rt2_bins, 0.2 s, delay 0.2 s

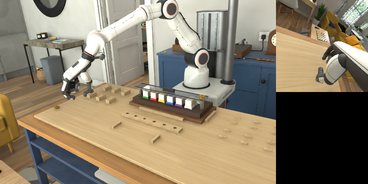R 727 -300 915, -2 0 -100, 90 -43 -2, 21, tips 23 37 155, 24 97 157, 9 62 105, -14 57 93, -30 56 85. Base. Camera 1372 619 1358, -71 -60 -37, -62 78 -7

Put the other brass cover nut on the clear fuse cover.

0 142 96 119 128 128 140 216 128 128 128 128 128 128 128 128 128 128 128 128 128 128 128 128 128 128
